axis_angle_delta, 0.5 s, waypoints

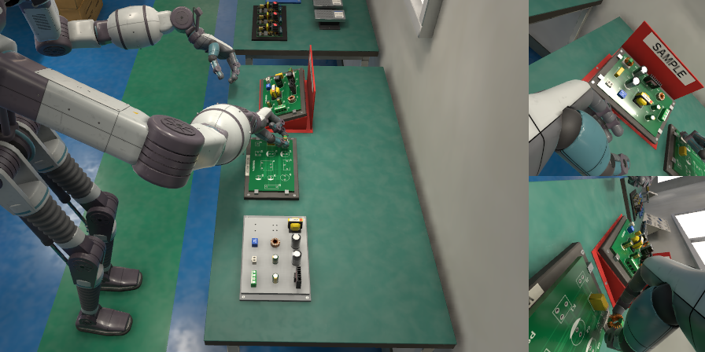R 696 164 53, 71 5 -70, -2 100 5, 11, tips 22 36 153, 23 78 155, 9 56 78. L 492 427 101, 27 -87 -41, -78 -45 44, 30, tips 21 -33 153, 30 -83 154, 6 -83 154. Base. Camera 669 -1013 1122, -2 69 -73, 100 4 1

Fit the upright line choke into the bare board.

right position: 0.0 0.0 -0.3; rotation: 0.02 0.02 -1.00 0.5; gripper: 0.0; thumb: 0.1 0.8 -0.2; index: 0.1 -0.8 -0.2; middle: 0.0 0.0 0.0
left position: 0.0 0.0 0.0; gripper: 3.0; thumb: 0.0 0.1 0.0; index: 0.0 0.0 0.0; middle: 0.0 0.0 0.0
base: 0.0 0.0 0.0
